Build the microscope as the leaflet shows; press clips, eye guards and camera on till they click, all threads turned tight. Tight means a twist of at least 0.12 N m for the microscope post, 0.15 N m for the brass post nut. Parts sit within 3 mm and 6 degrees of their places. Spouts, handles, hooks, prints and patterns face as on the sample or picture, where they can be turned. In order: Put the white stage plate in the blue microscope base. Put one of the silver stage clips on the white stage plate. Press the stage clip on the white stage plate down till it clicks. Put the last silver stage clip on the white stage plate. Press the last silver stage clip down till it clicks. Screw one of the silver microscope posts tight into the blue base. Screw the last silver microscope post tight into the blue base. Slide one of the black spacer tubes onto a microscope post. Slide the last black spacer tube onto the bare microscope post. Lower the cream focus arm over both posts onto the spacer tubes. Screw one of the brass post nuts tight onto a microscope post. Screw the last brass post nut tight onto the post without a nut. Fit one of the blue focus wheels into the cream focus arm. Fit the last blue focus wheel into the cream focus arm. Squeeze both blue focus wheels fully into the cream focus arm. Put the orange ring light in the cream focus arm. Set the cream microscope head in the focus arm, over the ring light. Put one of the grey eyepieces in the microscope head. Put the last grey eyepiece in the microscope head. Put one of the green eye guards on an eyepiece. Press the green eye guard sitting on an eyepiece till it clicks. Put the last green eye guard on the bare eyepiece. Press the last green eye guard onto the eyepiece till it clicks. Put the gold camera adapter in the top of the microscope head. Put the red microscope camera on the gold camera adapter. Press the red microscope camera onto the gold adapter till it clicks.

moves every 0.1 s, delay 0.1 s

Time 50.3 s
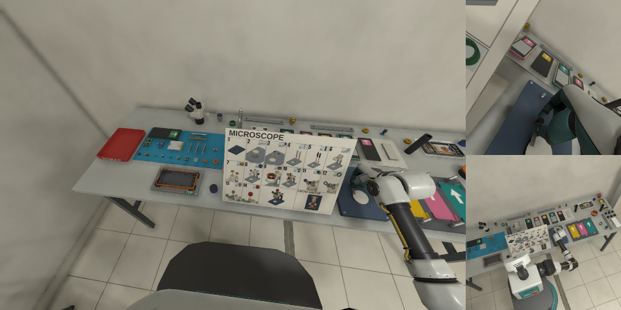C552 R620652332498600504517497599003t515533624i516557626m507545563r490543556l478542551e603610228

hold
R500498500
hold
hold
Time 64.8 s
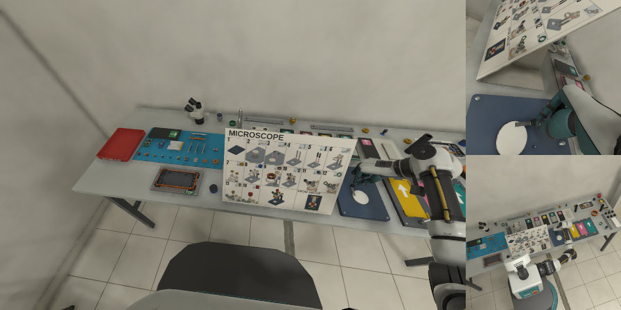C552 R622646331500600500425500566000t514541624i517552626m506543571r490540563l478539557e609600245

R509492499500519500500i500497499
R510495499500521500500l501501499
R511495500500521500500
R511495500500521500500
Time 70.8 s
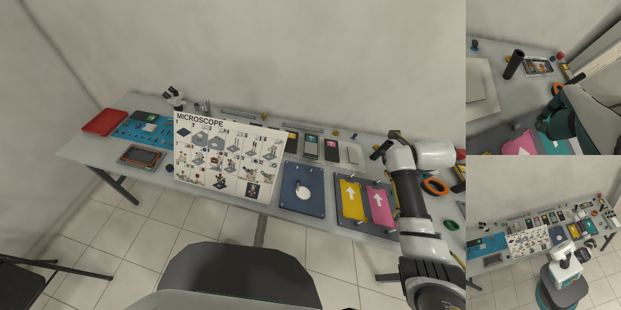C552 R653637332500600500592500539000t514538625i517550625m506543573r490540565l479539558e603608249

Rt500503499 B492447516
B492447515
B492449515
Ri500502500 B492450515
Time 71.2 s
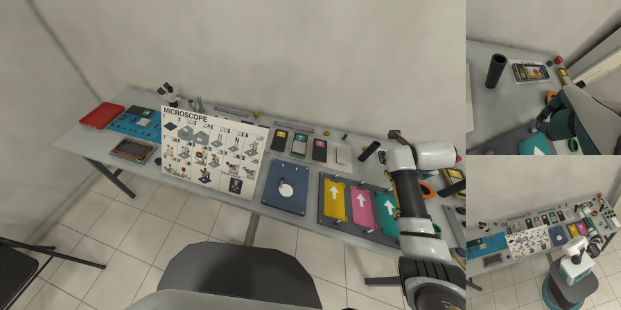C552 R653637332500600500592500539000t514538624i517550625m506543573r490540565l479539558e603608249

B493451515
B493452514
B493454513
B493456513
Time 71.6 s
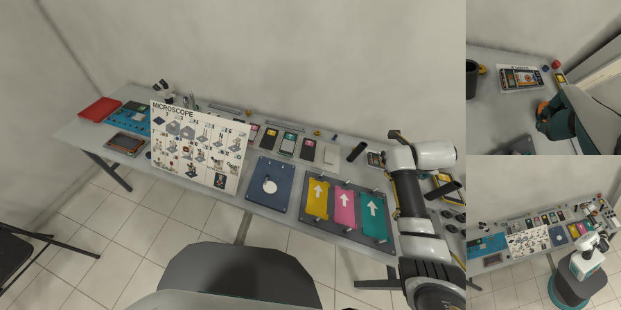C552 R653637332500600500592500539000t514538624i518550625m506543573r490540565l479539558e602608249

B493458513
B494461512
B494463511
B495466510
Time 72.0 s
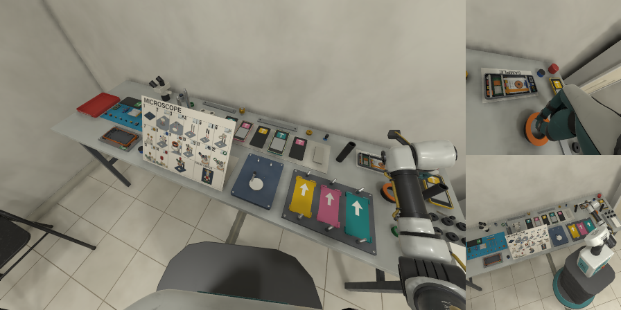C552 R653637332500600500592500539000t514538624i518550625m506543573r490540565l479539558e601608249

B495469510
B496472509
B496474508
B496478506
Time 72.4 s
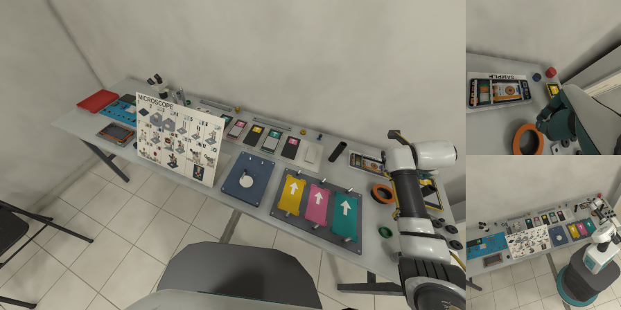C552 R653637332500600500592500539000t514538624i518550625m506543573r490540565l479539558e601608249

B497481505
B497485504
B498488504
B499492503
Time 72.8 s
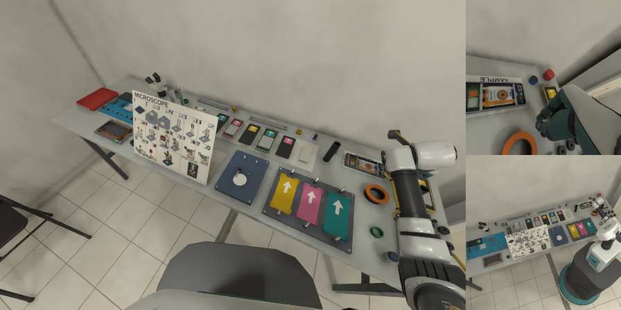C552 R653637332500600500592500539000t514538624i518550625m506543573r490540565l479539558e600608249

Rt501504499
hold
hold
hold
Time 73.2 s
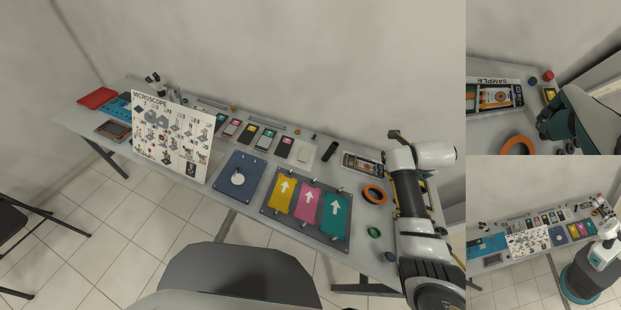C552 R653637332500600500592500539000t514539624i518550625m506543573r490540565l479539558e600608249

Rt500503499
hold
hold
hold
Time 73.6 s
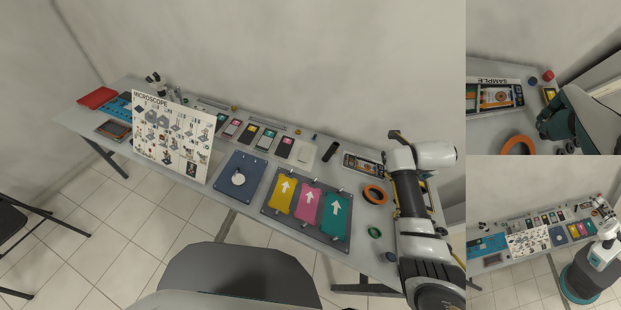C552 R653637332500600500592500539000t514538624i518550625m506543573r490540565l479539558e600608249

hold
Rr500500499
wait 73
R500497498500501500500
R504493492500505500500t501501499i500504500
R509487485500510500500t500494500i499511502m500500501r500500501
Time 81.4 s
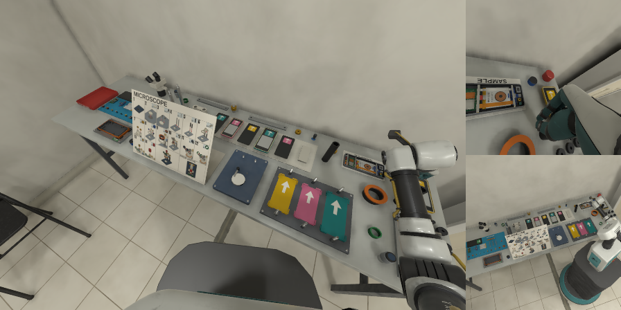C552 R654637331500600500593500537000t514538624i518550625m506543573r490540564l479539558e601608249

R514481478500514500500t500487500i498519501r500500502l500500501
R517477474500517500500t500486500i497522501
R518476471500519500500t500490500i498512499m500500501
R518476471500520500500t500496500i499505499
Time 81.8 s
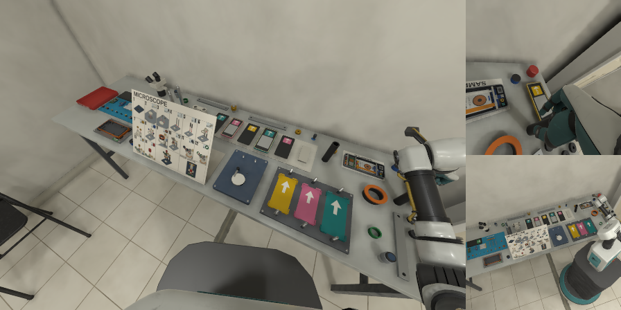C552 R659631324500600500598500520014t514526624i516568627m506543574r490540566l478539559e605604246

R519483471500520500500
R519492472499519500500t501501500
R520509471499519500500
R520522471499519500500
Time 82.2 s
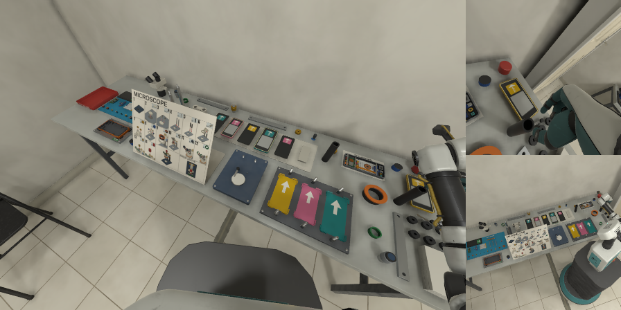C552 R668627312500600500600500491017t515525624i515569626m506543574r490540566l478539559e612598241

R520533472500519500500
R520537473500519500500
R518537475500518499500
R516533477500516499500
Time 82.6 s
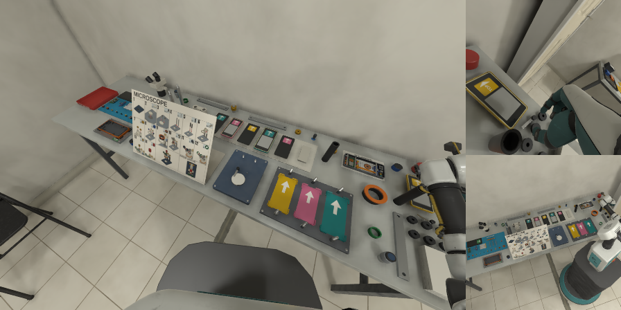C552 R676641301499600500594501466016t515525624i515569626m506543574r490540566l478539559e610600240

R512524482500512499500
R509516487500509500500
R504508493
Rt500501500
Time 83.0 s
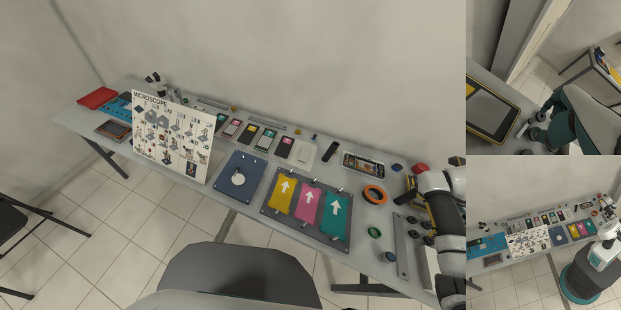C552 R680649296499600500589500455016t515525624i515569626m506543574r490540566l478539559e609601241

hold
hold
R500505500
R502512500
R502516501500500499500
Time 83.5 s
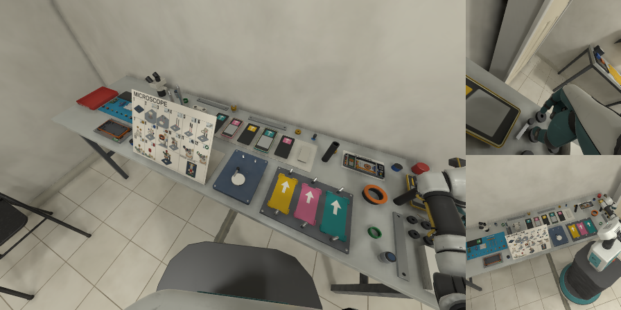C552 R680651296500600500589500454015t515526624i515569626m506543574r490540566l478539559e608602243

R501515500
R499514500
R499511499
R499506499
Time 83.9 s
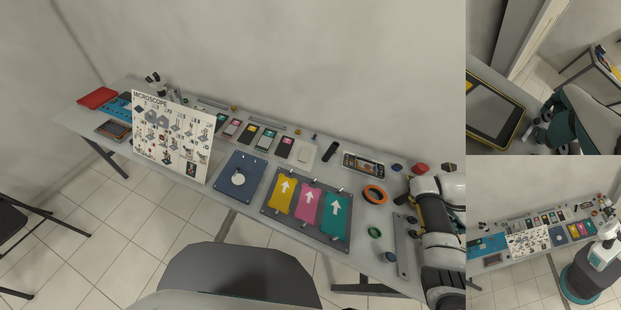C552 R681657296500600500589500454015t515526624i515569626m506543574r490540566l478539559e605604245

hold
hold
hold
hold
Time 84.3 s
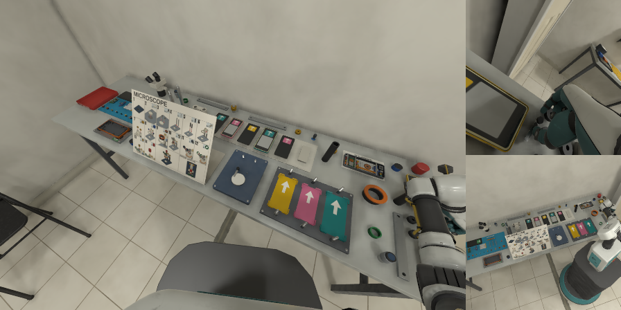C552 R681659296500600500589500455015t515526624i515569626m506543574r490540566l478539559e605605245

hold
hold
hold
hold
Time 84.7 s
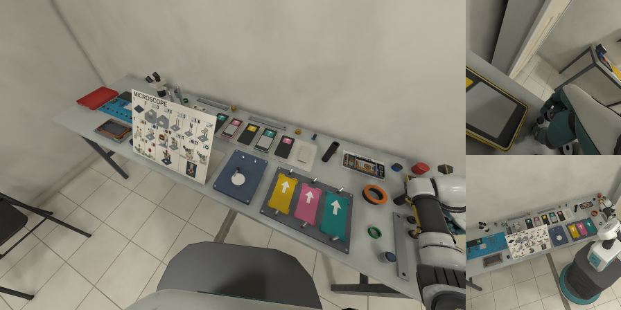C552 R681659296500600500589500455015t515526624i515569626m506543574r490540566l478539559e605605245

hold
hold
hold
hold
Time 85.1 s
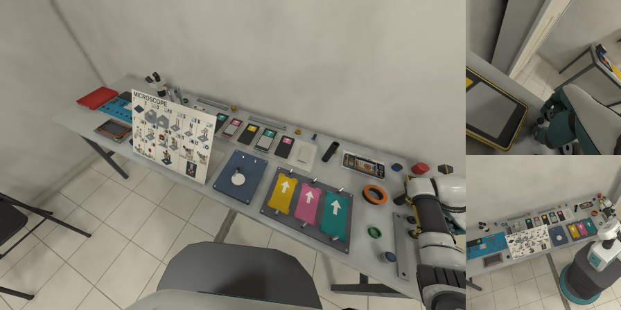C552 R681659296500600500589500454015t515526624i515569626m506543574r490540566l478539559e605605245

hold
hold
Rt500504500i500495500
hold
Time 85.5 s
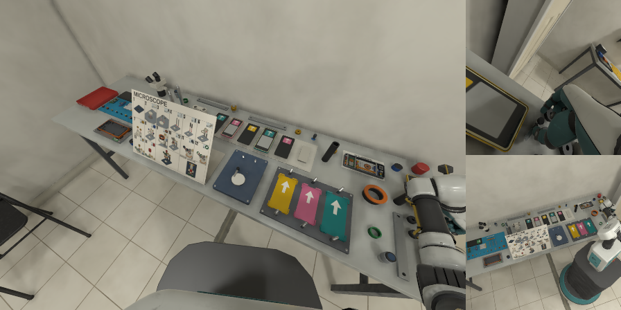C552 R681659296500600500589500454014t515527624i515569626m506543574r490540566l478539559e605605245

Rt500504500i500495500
Rt500504500i501494500
Ri501494500
Rt500503500i501494500
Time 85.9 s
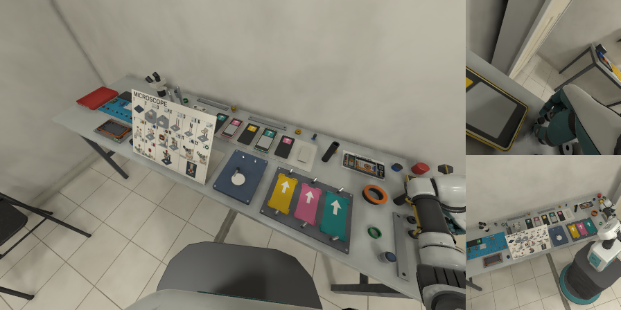C552 R681659296500600500589500454006t515532624i516561626m506543574r490540566l478539559e605605245

Rt499504500i500494500
Ri500494500
Rt499500500i500497499
Rt501504498i501493497m500500499r500500499l501500499
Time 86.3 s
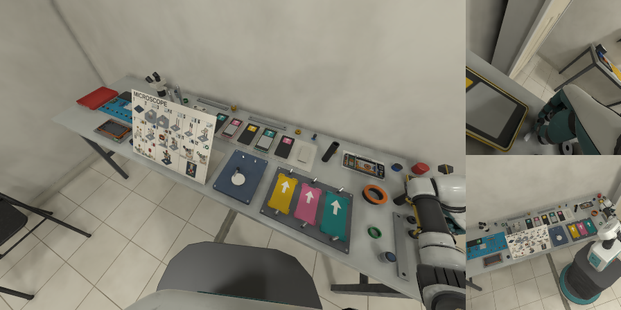C552 R681658296500600500589500454002t515533625i516558627m506543574r490540566l478539559e605605245

Rt502509497i502490496m500500497r500500497l501500497
Ri501492497
Ri501492497m500500497r500500497
Rt501507498i501494498m500500497r500500497l501501497
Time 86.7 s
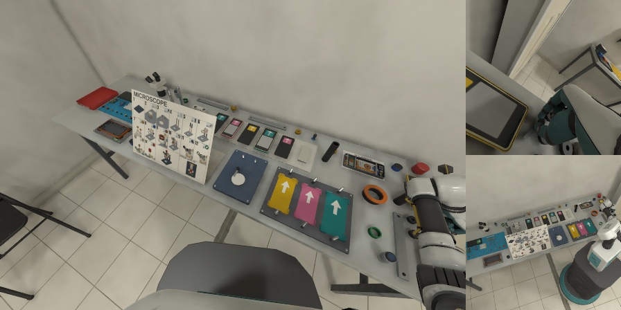C552 R681659296500600500589500454001t515534624i516556626m506543572r490540563l479539557e605605245

Rt500504499i500496499m500500497
Rm500500497r500501498l500501498
hold
hold
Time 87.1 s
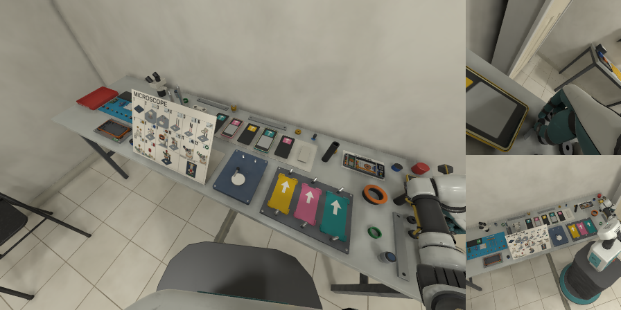C552 R681659296500600500589500454001t515533624i516556626m506544568r490541560l479540554e605605245

R499493500
R499487500
R498476500500499500500
R496467499
R484467503500494500500
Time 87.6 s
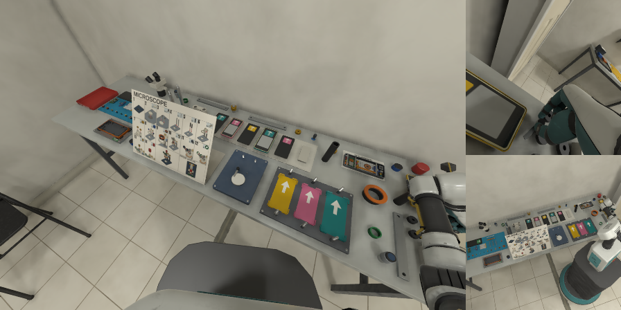C552 R681653297500600500589500455001t515533624i516556626m506544568r490541560l479540554e607602243

R467476507500487500500
R453487511500482500500
R449492512500480500500
R447496513500479501500t501506498i501494498
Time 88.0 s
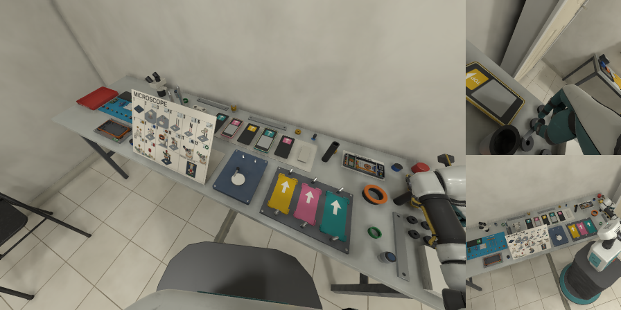C552 R669645300501600500596499471001t515533624i516556626m506544568r490541560l479540554e610602231

R446497513500478501500t501507498i501493498m500501499r500501499
R446497513500479501500t501508498i502492497m500501498r500501498l500501499
R447497513500479500500i502491497m500500497l500501498
R447497514500479500500m500500497r500501497
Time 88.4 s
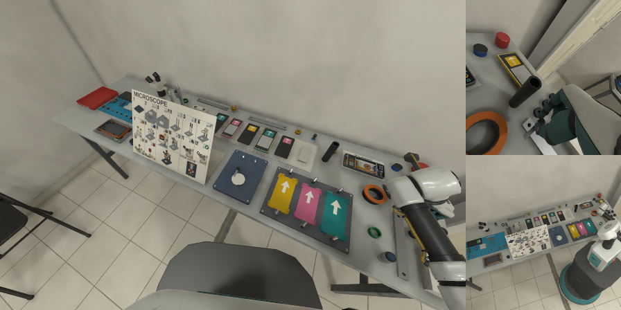C552 R649645305501600500600499498001t515534624i517556626m506545566r490542559l478541554e606606225

R448497514500479500500t501509497i501492497l500501498
R450497513500480501500t501507498i500495498
R454497512500482501500t501504499i500497499r499500500l500500501
R462497510500485500500m500500502r499499502l501499502
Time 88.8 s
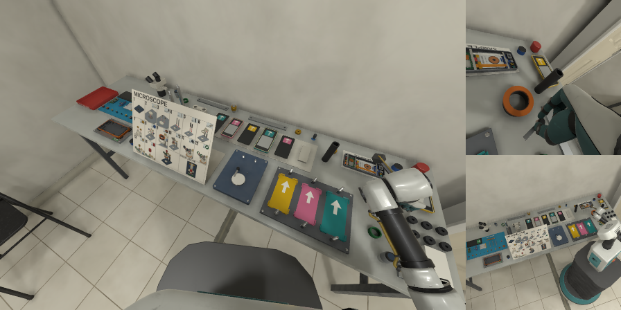C552 R632644309501600500598499522001t515534624i517556626m506544564r490542557l478542551e599613224

R472497507500489500500m500500503r500499503
R484498504500493500500t500504499l501499502
hold
R498499501
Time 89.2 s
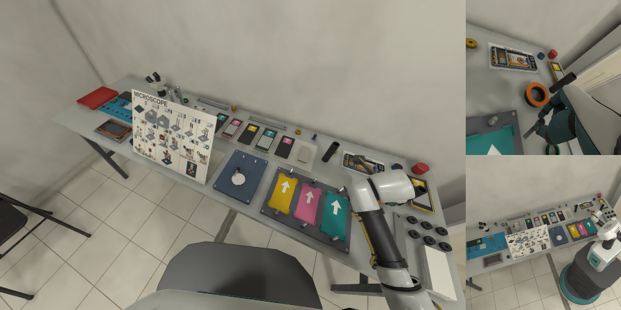C552 R621643312501600500593499537002t516534624i516557626m506544567r490541559l479541554e591619225

hold
hold
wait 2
R498499501
hold
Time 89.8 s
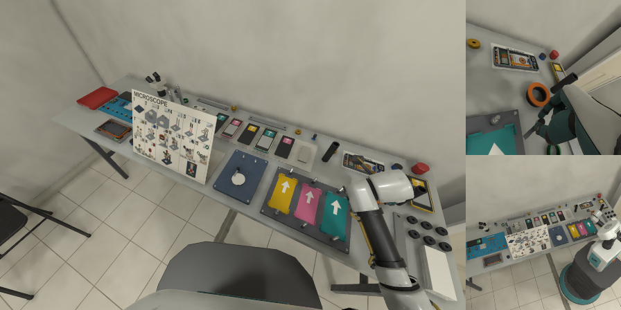C552 R620643312501600500592499538002t515534624i516557626m506544567r490541560l479540554e591620226

hold
hold
B500501501
B498507508
B494517519
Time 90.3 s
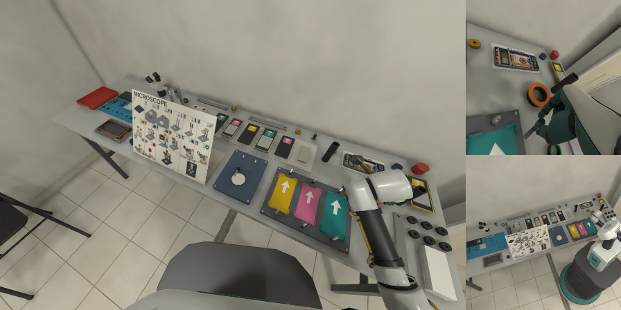C552 R620644312501600500592500538002t515534624i516557626m506544567r490541560l479540554e589620226

B489528532
B485537543
B482545552
B479551558
